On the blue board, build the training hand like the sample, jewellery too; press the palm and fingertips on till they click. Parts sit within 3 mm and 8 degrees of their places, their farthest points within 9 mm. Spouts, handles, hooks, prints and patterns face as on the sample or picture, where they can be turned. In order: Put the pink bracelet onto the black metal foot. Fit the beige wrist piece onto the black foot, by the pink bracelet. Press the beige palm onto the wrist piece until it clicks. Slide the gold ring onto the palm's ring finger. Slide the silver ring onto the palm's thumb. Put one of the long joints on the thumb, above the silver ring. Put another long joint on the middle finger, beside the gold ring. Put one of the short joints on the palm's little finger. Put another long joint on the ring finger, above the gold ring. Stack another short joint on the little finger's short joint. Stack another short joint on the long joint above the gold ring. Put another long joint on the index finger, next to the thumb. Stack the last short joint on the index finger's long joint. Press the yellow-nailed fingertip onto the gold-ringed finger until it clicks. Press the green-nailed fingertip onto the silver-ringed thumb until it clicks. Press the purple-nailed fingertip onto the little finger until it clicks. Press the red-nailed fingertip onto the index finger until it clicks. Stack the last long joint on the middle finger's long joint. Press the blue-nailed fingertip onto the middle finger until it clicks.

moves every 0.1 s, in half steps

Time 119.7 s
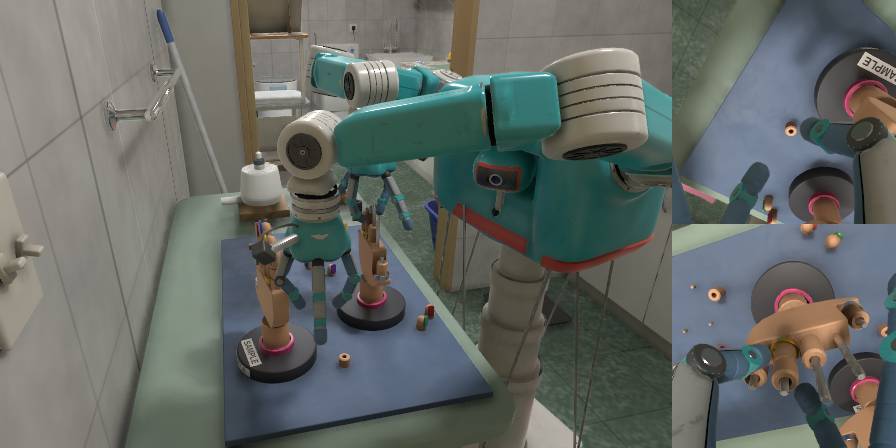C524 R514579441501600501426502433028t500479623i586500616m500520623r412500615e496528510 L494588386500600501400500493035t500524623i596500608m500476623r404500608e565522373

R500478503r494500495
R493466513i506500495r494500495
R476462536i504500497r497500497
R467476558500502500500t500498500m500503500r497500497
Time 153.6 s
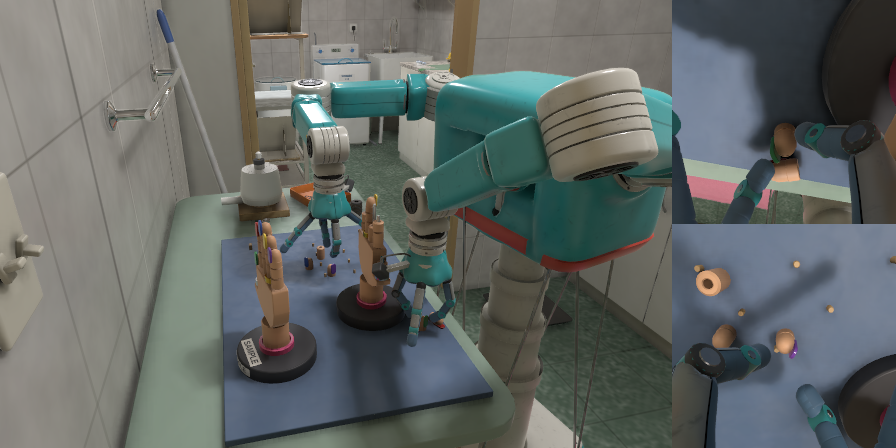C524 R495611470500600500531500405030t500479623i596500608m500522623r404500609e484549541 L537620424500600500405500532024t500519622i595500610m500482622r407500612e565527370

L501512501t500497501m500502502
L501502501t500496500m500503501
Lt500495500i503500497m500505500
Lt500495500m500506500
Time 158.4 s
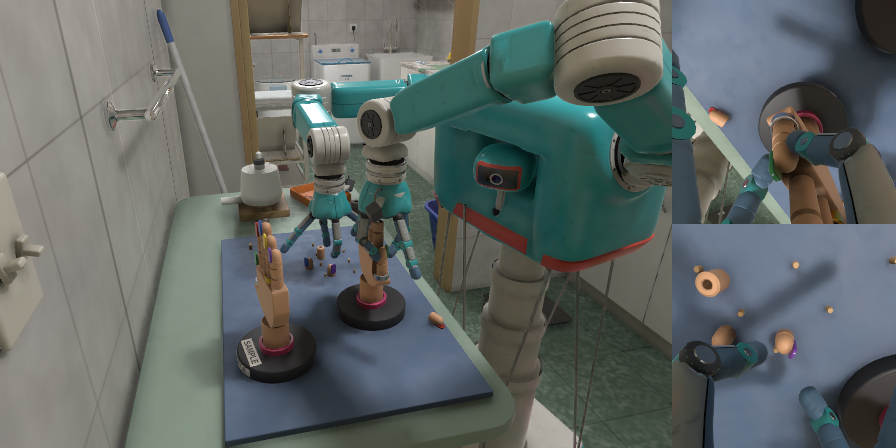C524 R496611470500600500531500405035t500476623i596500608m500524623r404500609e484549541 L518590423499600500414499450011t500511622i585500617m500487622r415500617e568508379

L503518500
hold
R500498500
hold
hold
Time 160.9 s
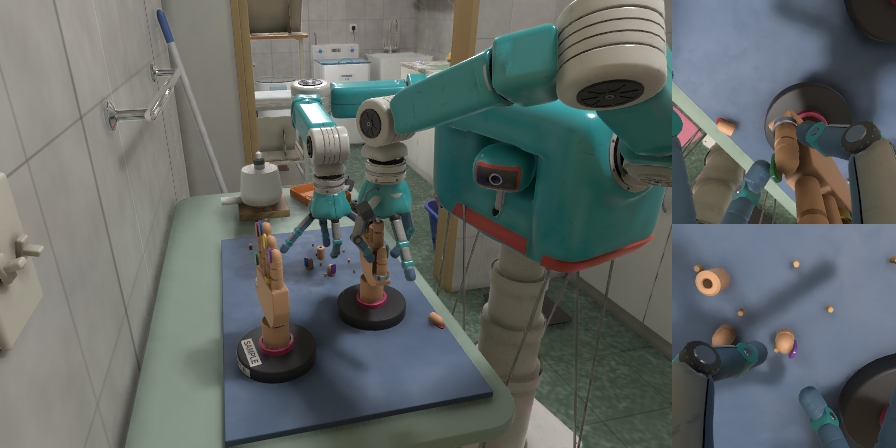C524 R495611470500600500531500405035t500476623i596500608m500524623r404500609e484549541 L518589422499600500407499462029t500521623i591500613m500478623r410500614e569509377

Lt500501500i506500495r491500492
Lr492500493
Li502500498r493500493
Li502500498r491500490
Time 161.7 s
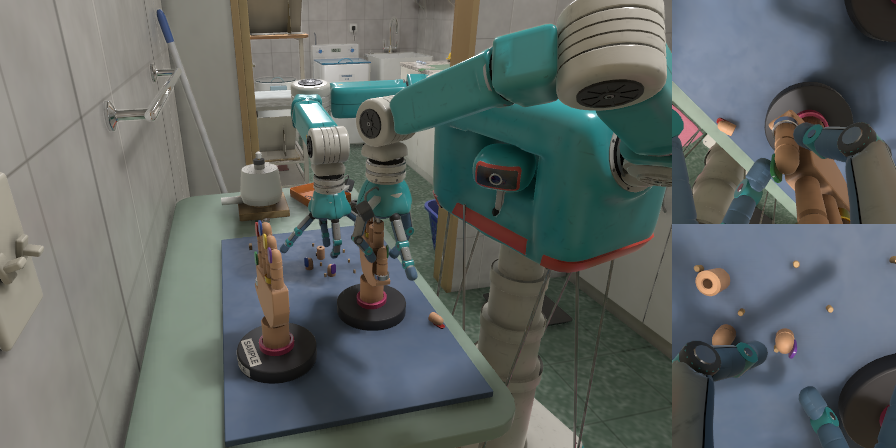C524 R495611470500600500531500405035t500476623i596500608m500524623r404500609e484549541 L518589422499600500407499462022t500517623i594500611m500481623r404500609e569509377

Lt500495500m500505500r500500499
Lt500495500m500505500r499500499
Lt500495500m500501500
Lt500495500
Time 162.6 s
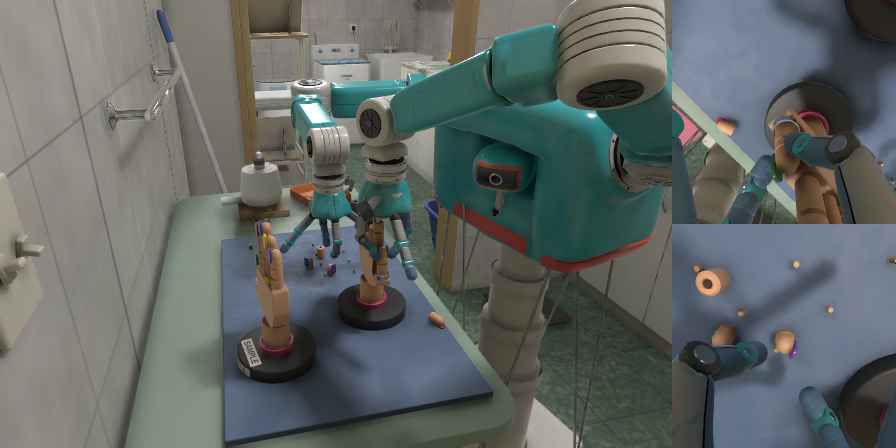C524 R495611470500600500531500405035t500476623i596500608m500524623r404500609e484549541 L518589422499600500407499462011t500509622i593500611m500485623r407500611e569509377

Lt500483488i494500504m500528481r506500504
Lt500483488i494500504r505500504
Li494500504m500527482r506500504
Li494500504r506500504
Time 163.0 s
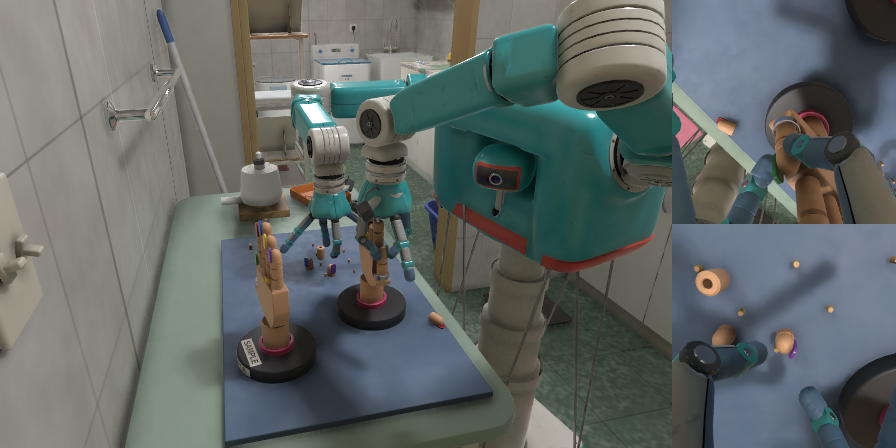C524 R496611470500600500531500405035t500476623i596500608m500524623r404500609e484549541 L518589422499600500407500462009t500509622i587500616m500486623r412500616e569509377

Li494500503r504500503
Li494500503r504500503
Li495500503
Li495500503r501500501
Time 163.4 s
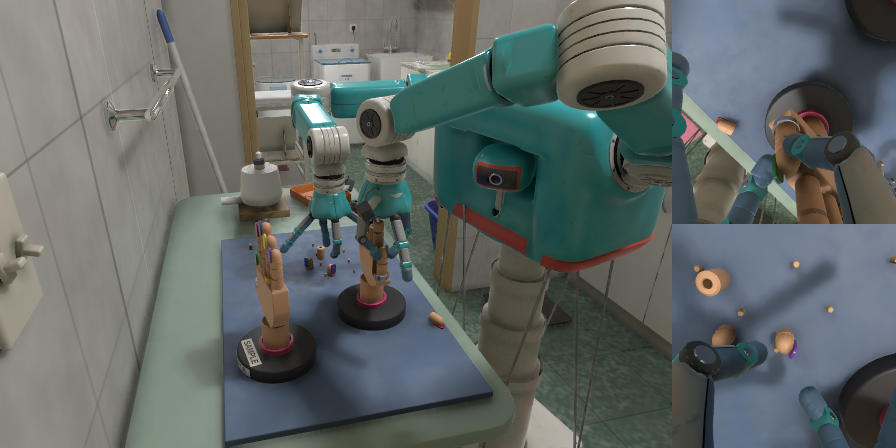C524 R496611470500600500531500405035t500476623i596500608m500524623r404500609e484549541 L518589422499600500407499462009t500508622i580500620m500486623r414500617e569509377

L503494503499500501500
L504496504499496501500
L504496507500492500500
L503494509500490500500
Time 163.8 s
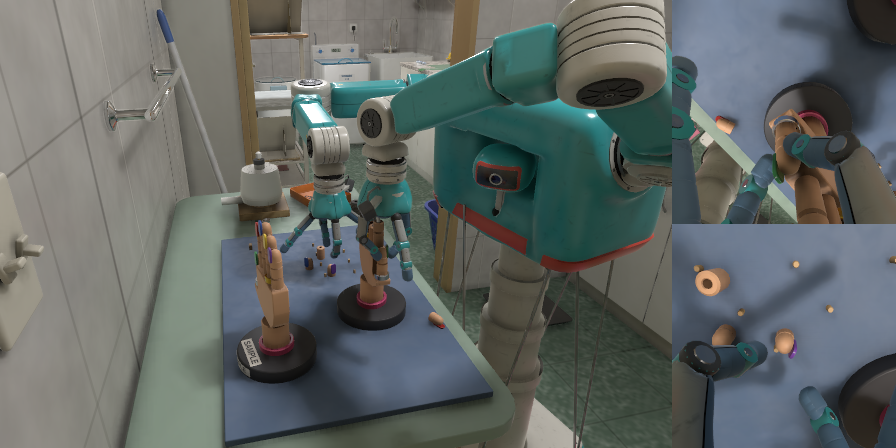C524 R496611470500600500531500405035t500476623i596500608m500524623r404500609e484549541 L519589423499600500409499459009t500509622i576500622m500487622r415500618e569509377

L503494509500492500500
L503496509500494500500
L501496507
Lt500488493m500516491
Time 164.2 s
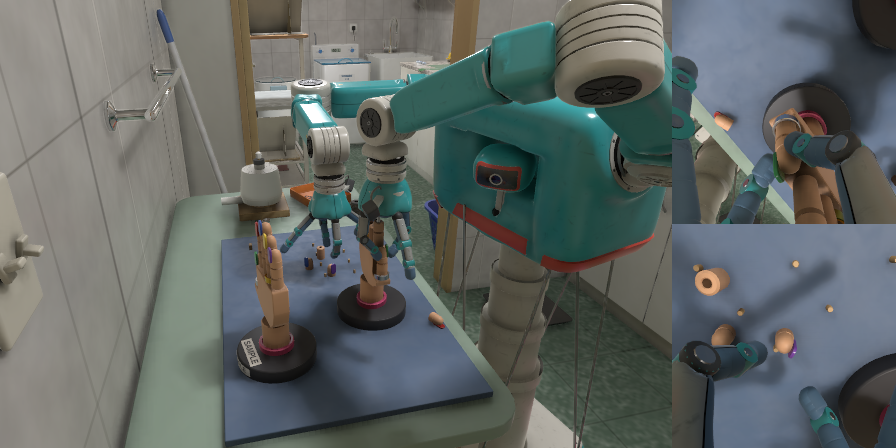C524 R496611470500600500531500405035t500476623i596500608m500524623r404500609e484549541 L519589423500600499411499455009t500510622i576500622m500487622r416500618e569508378

L501496507501500501500t500498499m500503499
Lt500501500m500499500
Lt500502500m500498500
Lt500503499m500497499
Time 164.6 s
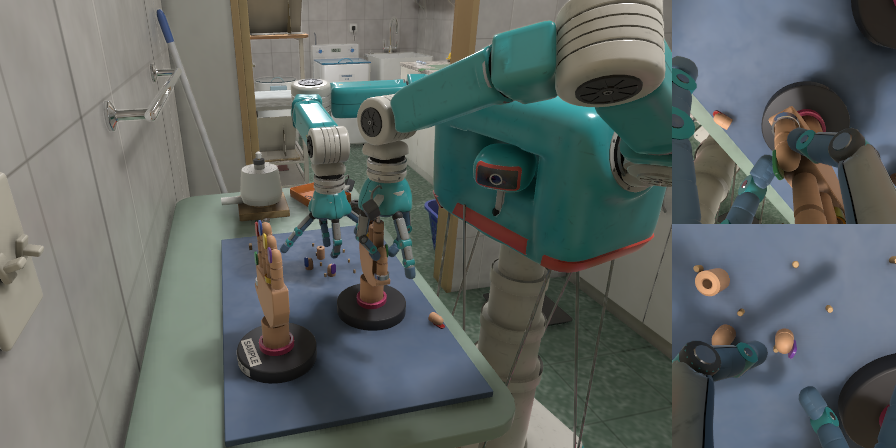C524 R496611470500600500531500405035t500476623i596500608m500524623r404500609e484549541 L519589423499600500411499455015t500513623i576500622m500485623r416500618e569508378

Lt500507500i504500498m500494500r498500498
Lt500508499i511500494m500493500r495500496
Lt500507500i512500493m500495500r490500493
Lt500503500i511500493m500498500
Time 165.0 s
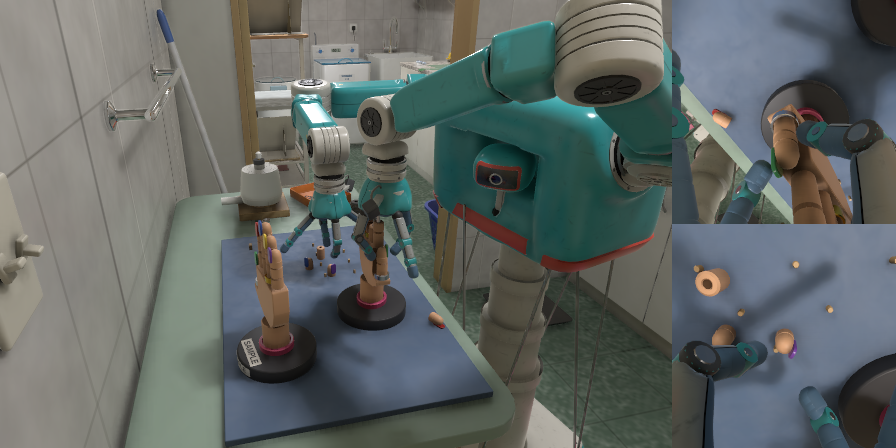C524 R496611470500600500531500405035t500476623i596500608m500524623r404500609e484549541 L519589424499600500411499455029t500521622i586500617m500479622r413500616e569508378

Lt500501501i508500494
Li507500494m500500501r496500497
Li506500495r497500497
Lr497500497
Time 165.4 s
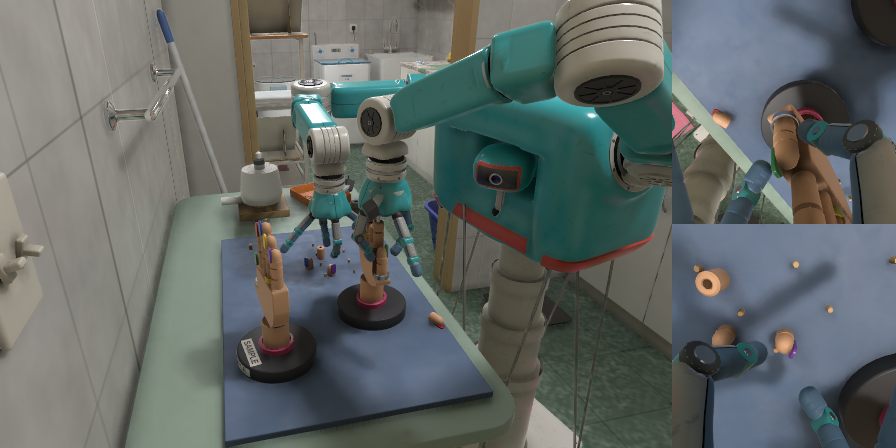C524 R496611470500600500531500405035t500476623i596500608m500524623r404500609e484549541 L519589424499600500411499455030t500522623i595500610m500478623r408500613e569508378

Lr497500497
Li501500499r494500494
R501502501m500498500 L503492500
R503514500500504500500t500507498i499500501m500490497r502500502 L503478500
R503528500500506500500t500501500i501500500m500498500r499500500 L501458501r497500497
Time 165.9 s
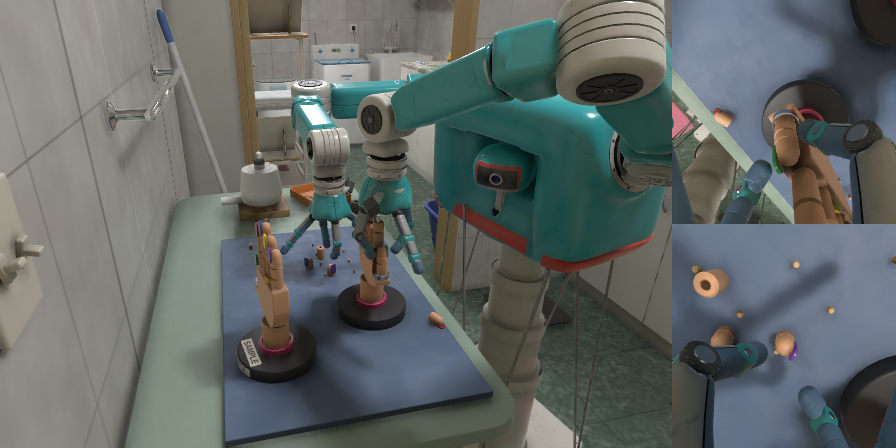C524 R496612470500600500530500405031t500477622i596500608m500522623r404500609e484550541 L519587423499600500411499455030t500522623i596500609m500479623r407500611e569507378

R501536499500504500500t500508497i499500502m500488495r502500502 L501432501r497500497
R501538499500502500500t500502501i501500500m500498501r499500499 L506414500500504500500
R503532500 L516412491500512500500
R503522500t500501502m500501503 L527428482500522500500
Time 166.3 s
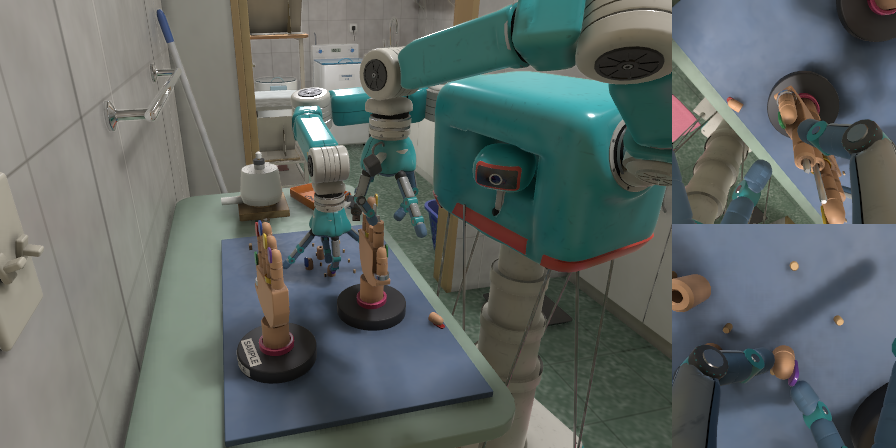C524 R496621470500600500528500404021t500482622i596500609m500516622r405500610e485555540 L520571423499600500409499458030t500522623i596500608m500479623r407500612e575502377

R501510501t500503501m500498501r499500499 L535464476499532499500e537486478
Rt500504500m500496500 L540496473499536499500
Rt500505500m500495500 L540512473500536500500
Rt500505500m500495500 L541520470500536500500t500506500m500494500
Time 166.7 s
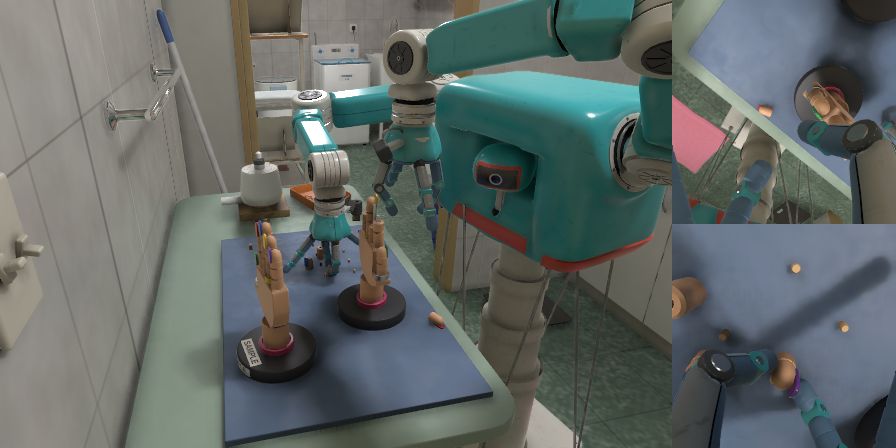C524 R496622470500600500528500404016t500485623i596500608m500515623r405500610e485556540 L528568417499600500401499483030t500522623i596500608m500479623r407500612e583501371

Rt500506497i499500501m500492496r499500499 L541526470499538499500
Rt500512492i495500504m500481488r501500501 L540530473499538499500
Rt500519487m500473480r504500503 L539532471501536499500
Ri495500504r506500505 L541534470501536499500
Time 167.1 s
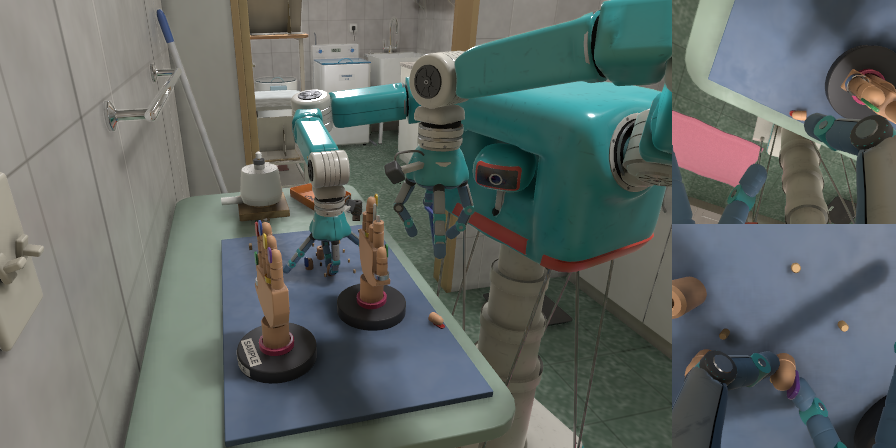C524 R496622470500600500528500404012t500487622i593500611m500512622r407500612e485556540 L536575410500600500401499511041t500528623i596500608m500473623r407500612e590506363

Ri495500504m500474482r506500504 L542534472499536499500
Ri495500504r505500504 L540532473499536499500
Ri494500504r505500504 L536528474500536500500
Ri494500504r506500504 L532524478500536500500
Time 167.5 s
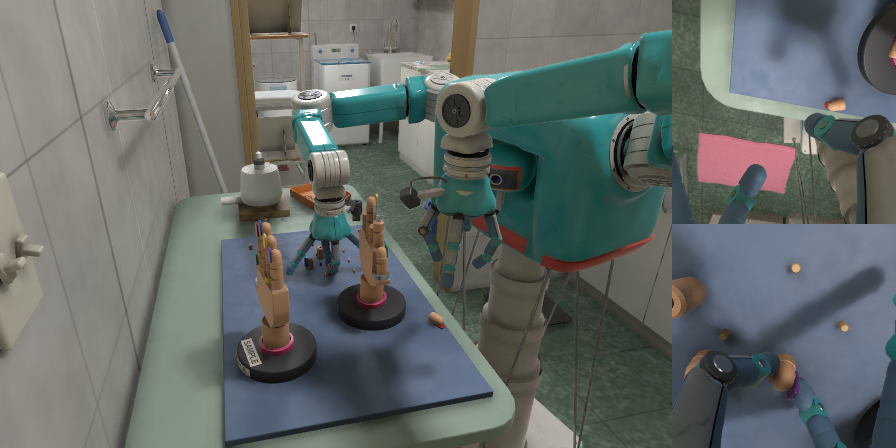C524 R496622470500600500528500404012t500487622i588500615m500512622r413500616e485556540 L545582404500600500408500538042t500528623i596500608m500473623r407500612e597511357

Ri494500504m500475483r503500502 L524516485500538500500
Ri494500503 L514508492500538500500e513504493
Ri495500503r501500500 L506502497500536500500
L501498499500536500500
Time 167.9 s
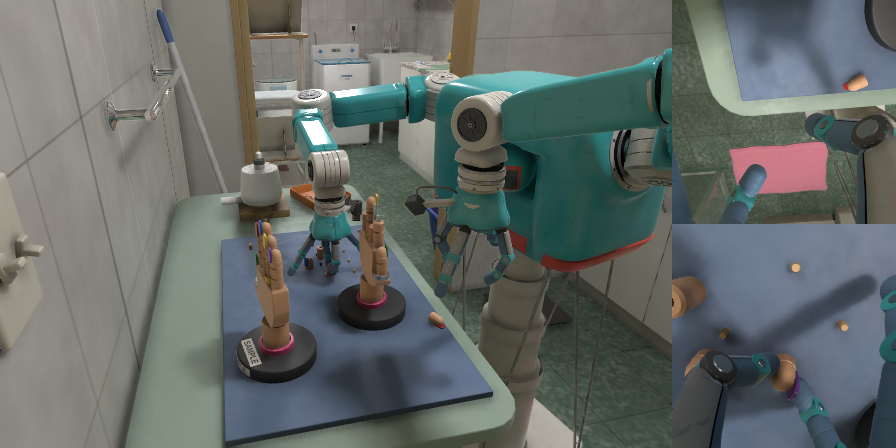C524 R496622470500600500528500404012t500487622i580500620m500512622r417500619e485556540 L548585401500600500422500563042t500528623i596500608m500473623r407500612e600513355

Ri496500502r501500501 L500498500500536500500
Ri497500501r504500502 L501498501499536499500
Rr503500502 L501498501499536499500
Ri498500501r501500500 L501496501500534500500
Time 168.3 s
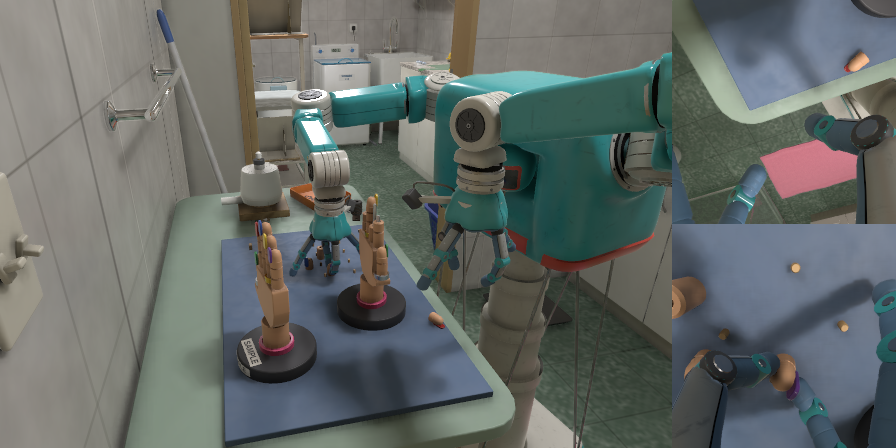C524 R496622470500600500528500404012t500487622i577500621m500512622r420500620e485556540 L548585401500600500443500582042t500528623i596500608m500473623r407500612e600514354

Rr501500500 L501496501501530501500
L503498500500522500500
Rr502500501
Rr503500501
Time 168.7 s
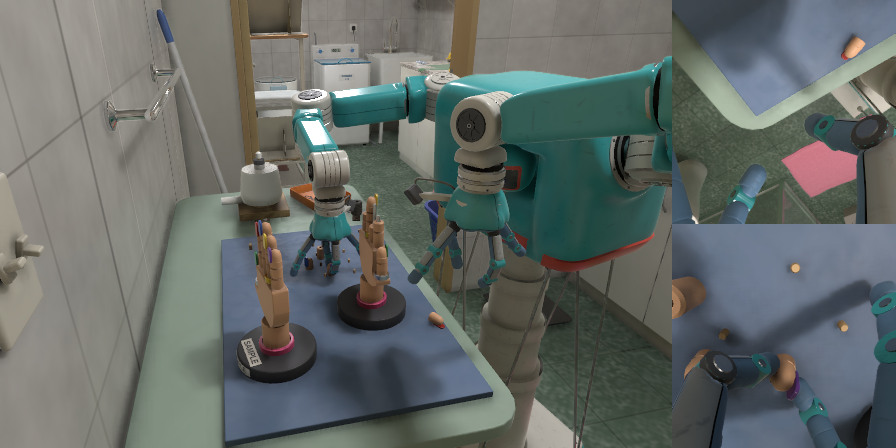C524 R496622470500600500528500404012t500487622i576500622m500512622r421500620e485556540 L548585401500600500457500590042t500528623i596500608m500473623r407500612e600515354

hold
hold
R503484500 L501496501500510500500
R503468497500496500500 L501496501500520500500
R507444493500488500500 L501498501500528500500e500500500
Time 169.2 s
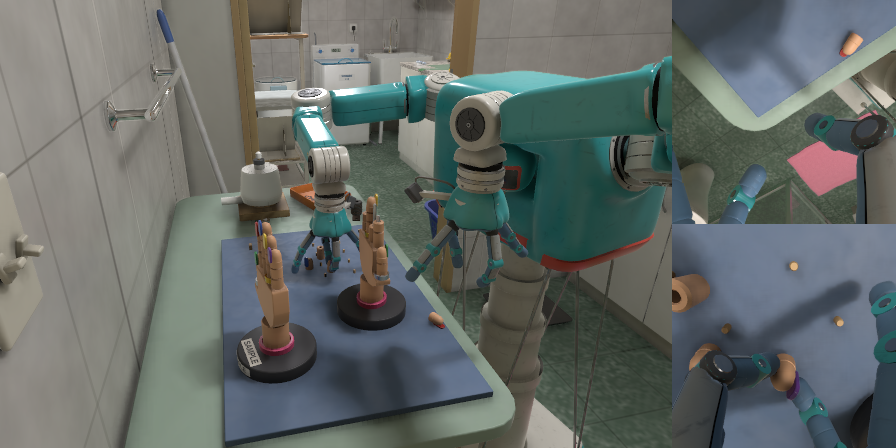C524 R496619470500600500529500404012t500487622i575500622m500512622r424500621e485554540 L548585401500600500463500593042t500528623i596500608m500473623r407500612e600515354

R513424488500480500500 L501498501500534500500
R515414481500470500500 L501496501500538500500
R518414478500464500500 L501498499500538500500
R519418477500464500500 L501498499500538500500
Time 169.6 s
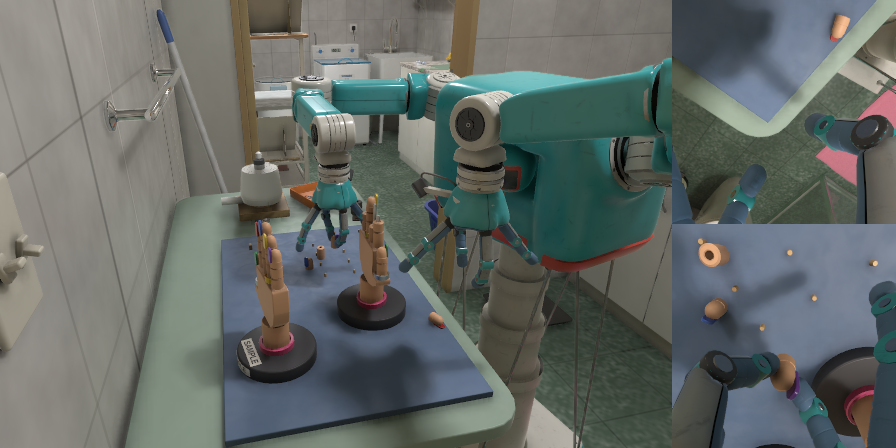C524 R499602466500600500549500413012t500487622i575500622m500512622r424500621e485545537 L548585401500600500490500600042t500528623i596500608m500473623r407500612e600516353

R521422475500464500500e507456472 L501498501500536500500
R521426475500462500500e509456472 L501498501500536500500e499500501
R519430477500462500500 L501498501500538500500
R519432477500462500500 L503496500500538500500
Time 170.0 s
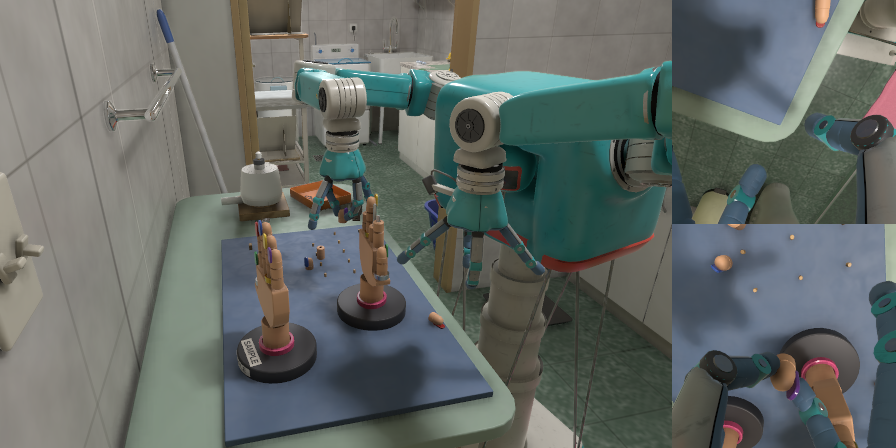C524 R503586460500600500571500430012t500487622i575500622m500512622r424500621e487536531 L548586401500600500519500598042t500528623i596500608m500473623r407500612e599516353

R518432475500464500500 L503496500500536500500
R519436477500464500500 L503498500500536500500
R521438475500462500500 L501498501500538500500
R519440477500462500500 L501498501500538500500
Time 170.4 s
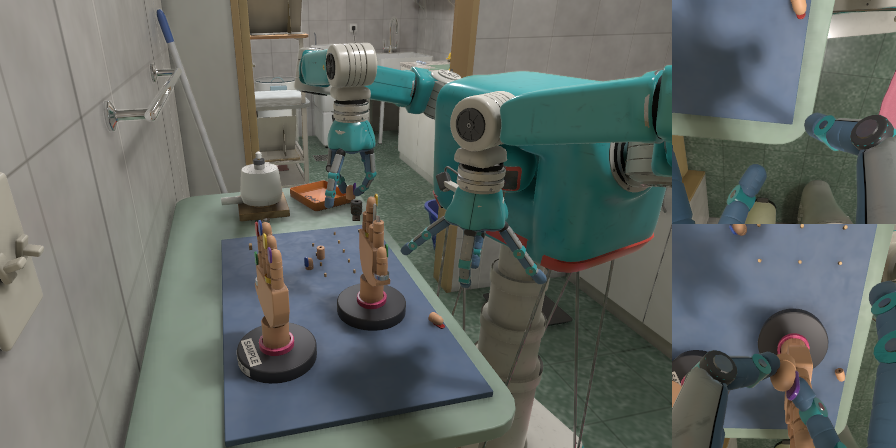C524 R506572455500600500588500453012t500487622i575500622m500512622r424500621e490530524 L548585401500600500546500589042t500528623i596500608m500473623r407500612e600518353

R519444477500464500500 L501498501500536500500e500498500
R519450477500464500500 L501496501500536500500
R519458477500464500500e521468475 L501496501500538500500
R519478477500464500500e519468482 L503498500500538500500
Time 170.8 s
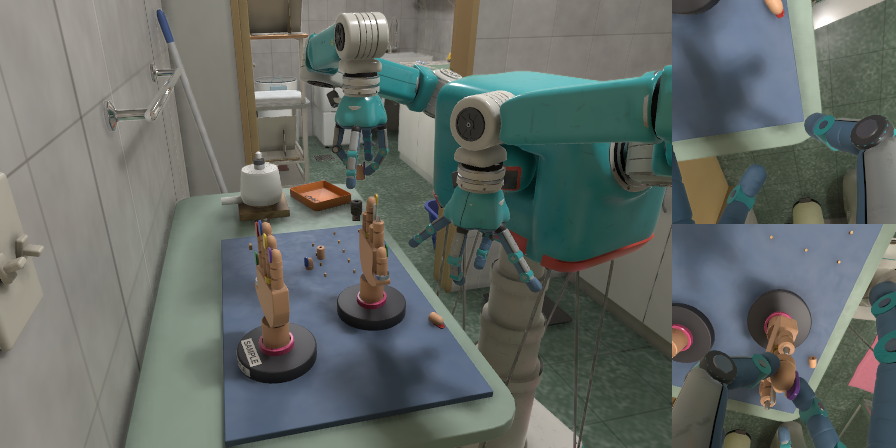C524 R510562449500600500598500479012t500487622i575500622m500512622r424500621e494524518 L548585402500600500569500572042t500528623i596500608m500473623r407500612e599518353

R516496479499468501500e513484482 L501498499500536500500
R510512488499480501500 L500498500500530500500
R504522496500492500500 L500498503500524500500
R503516500
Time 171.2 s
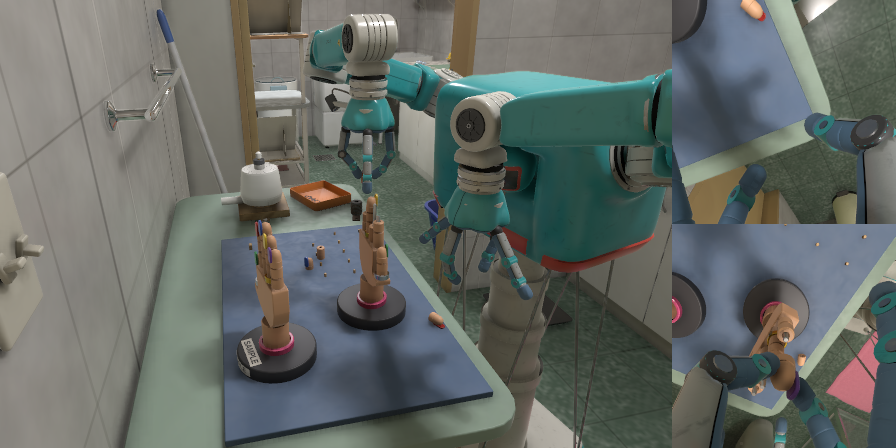C524 R512564446500600500600500496012t500487622i575500622m500512622r424500621e495523515 L548585401500600500584500554042t500528623i596500608m500473623r407500612e599519352

L501496501500504500500
R501498501
hold
R501500501
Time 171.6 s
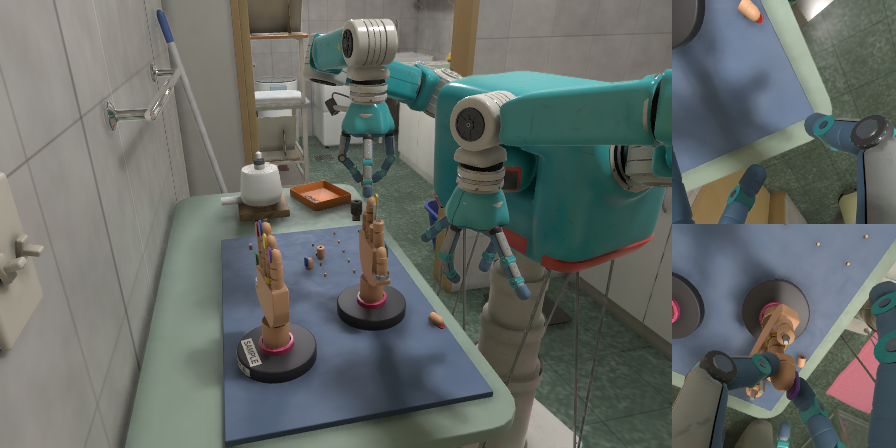C524 R512565446500600500600500496012t500487622i575500622m500512622r424500621e495523515 L548585401500600500585500552042t500528623i596500608m500473623r407500612e599519352

R503508500
R504516502499498501500 L503498500
R504526502
R503532503
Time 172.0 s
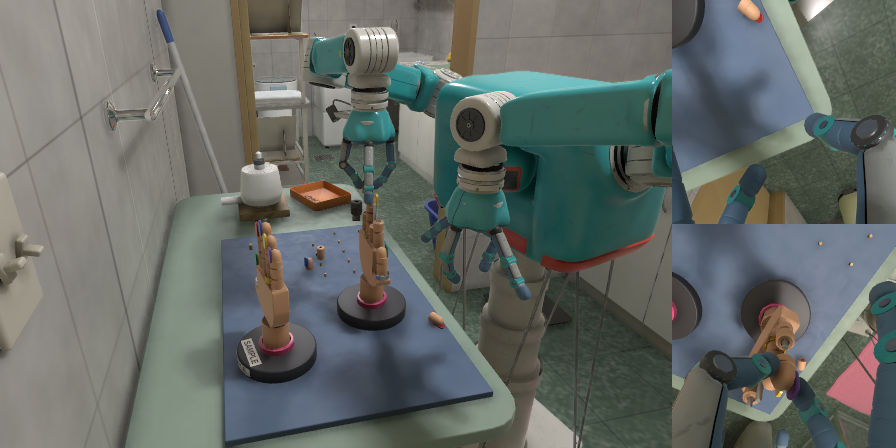C524 R513569446499600500600501496012t500487622i575500622m500512622r424500621e494526515 L548585401500600500585500553042t500528623i596500608m500473623r407500612e599519352

R504530502499498501500
R503524500
R501518501
R501512501
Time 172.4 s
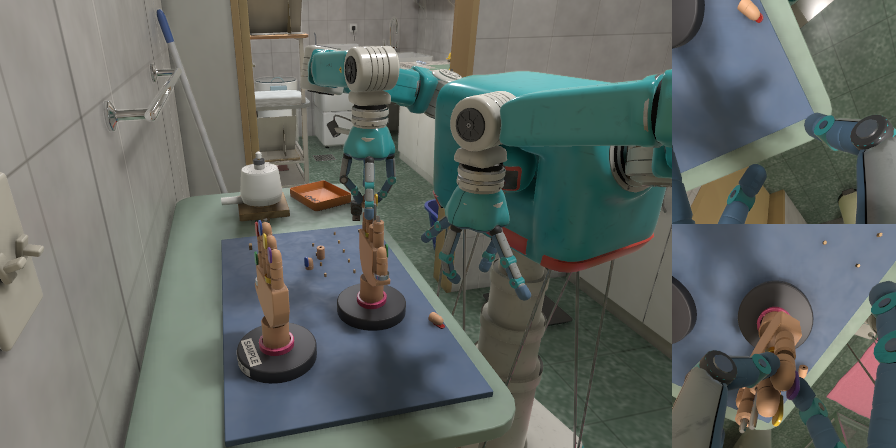C524 R513575446499600499600501497012t500487622i575500622m500512622r424500621e493529516 L548585401500600500585500553042t500528623i596500608m500473623r407500612e599519352

R501512501
R501514501
R500514500
R499516501
